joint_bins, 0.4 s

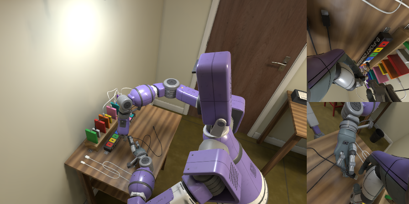R joints 114 22 -90 77 101 -77 -54, 533 -33 144, 9 -31 -95, -28 90 -33, 16, tips 18 25 107, 17 69 108, 6 44 74, -10 40 66. L joints 78 43 -91 116 -25 -32 -88, 504 -27 125, 73 -61 32, -14 33 93, 2, tips 14 -39 124, 22 -55 125, 8 -55 125, -10 -42 56. Torso joints 400. Base. Camera 177 598 1049, 24 -71 -66, -92 -38 8

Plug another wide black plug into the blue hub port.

125 190 134 170 136 146 139 42 128 128 128 128 128 128 128 128 128 128 128 128 113 112 150 117 137 127 162 0 128 128 128 128 127 129 128 128 128 128 127 127 128 128 128 128
